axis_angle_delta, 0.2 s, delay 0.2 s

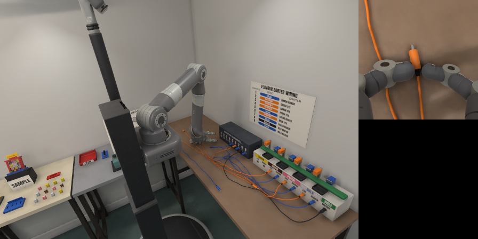R 495 323 13, 38 51 -78, 89 -44 14, 9, tips 0 -17 158, 30 125 157, 0 15 160, -30 123 158. Base. Camera -148 -779 882, 36 82 -45, 88 -46 -14

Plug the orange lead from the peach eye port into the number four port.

position: 0.9 -0.4 -0.3; rotation: 0.74 -0.54 -0.40 8.9; thumb: 0.0 0.0 0.0; index: 0.0 0.0 0.0; middle: 0.0 0.1 0.0; ring: 0.0 0.2 -0.2
base: 0.0 0.0 0.0
